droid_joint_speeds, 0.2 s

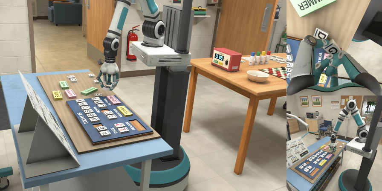R joints -31 24 133 -4 22 -114, 382 188 79, 1 -2 -100, -85 52 -2, 36, tips 0 -36 146, -20 7 93, 12 18 149, -12 17 148, 13 4 122. Torso joints 698. Base. Camera 769 1767 684, -33 -87 -37, -94 33 7

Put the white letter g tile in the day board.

[-0.24, 0.15, -0.29, -0.10, 0.11, 1.80, 0.87, 0.000, 0.000, 0.000, 0.000, 0.000, 0.000, 0.000, 0.000, 0.000, 0.000, 0.000, 0.000, 0.000, 0.000, 0.000, 0.000, 0.000, 0.000, 0.00]
